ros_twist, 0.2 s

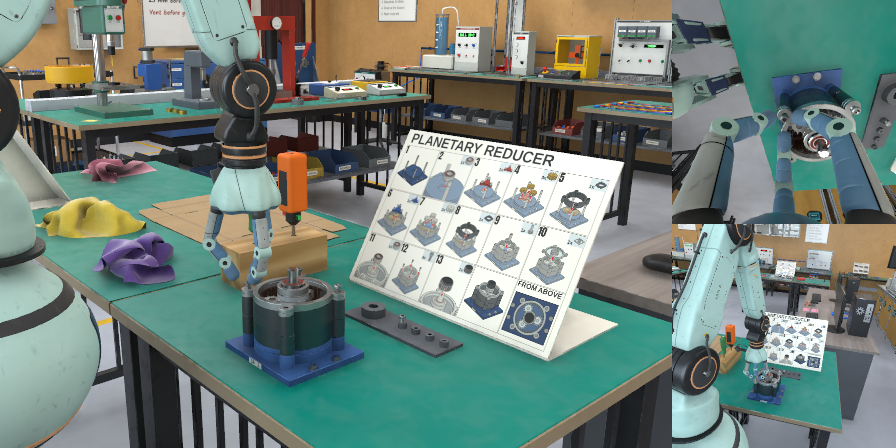R 310 -80 123, -1 0 -100, 79 -62 -1, 21, tips 0 -19 147, 16 9 147, -16 9 147. Base. Camera -205 -858 452, 63 73 -27, 75 -66 0

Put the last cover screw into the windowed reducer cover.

twist: {linear: {x: 0.064, y: -0.029, z: 0.113}, angular: {x: 0.00, y: 0.00, z: 0.00}}
gripper: {position: 0.022}
thumb: {thumb_x: 0.000, thumb_y: 0.000, thumb_z: 0.000}
index: {index_x: 0.000, index_y: 0.000, index_z: 0.000}
middle: {middle_x: 0.000, middle_y: 0.000, middle_z: 0.000}
cmd_vel: {linear: {x: 0.000, y: 0.000}, angular: {z: 0.00}}
